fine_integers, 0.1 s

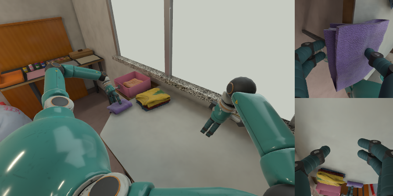R 563 -203 135, 10 32 -94, -98 -15 -15, 49, tips 0 -34 145, 12 32 147, -12 33 147. L 443 395 -1, -1 -72 -70, 0 -70 72, 70, tips 0 46 146, 12 -41 147, -12 -42 147. Base. Camera 105 -401 598, 50 66 -56, 77 -64 -8
56253,-20308,13493,-21645,18082,1921,4911,0,-3358,14549,1152,3239,14666,-1151,3286,14676,44307,39504,-127,23394,-4,-104,7014,0,4570,14570,1151,-4143,14664,-1152,-4166,14668,0,0,0

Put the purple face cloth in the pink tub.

56268,-20293,13498,-21645,18081,1920,4937,0,-3355,14552,1152,3206,14668,-1152,3265,14680,44290,39431,-453,22861,-7,-99,7581,0,4759,14512,1152,-4362,14662,-1152,-4384,14666,1,8,0
